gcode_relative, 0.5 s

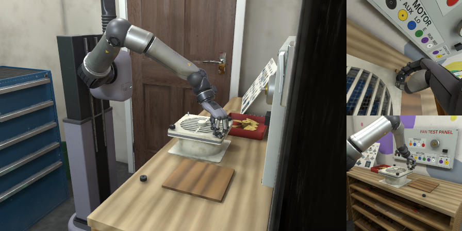R 597 -194 107, -1 1 -100, 88 -47 -1, 15, tips 12 26 104, 20 53 105, 5 53 105, -8 35 48. Base. Camera 777 -1035 463, -36 87 -33, 92 38 0

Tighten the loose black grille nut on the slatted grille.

G91 G1 X0.1 Y-1.3 Z0.6 A-0.1 B-0.1 C-54.7 S0.2
M100 (ring) 0.0 0.9 -0.8
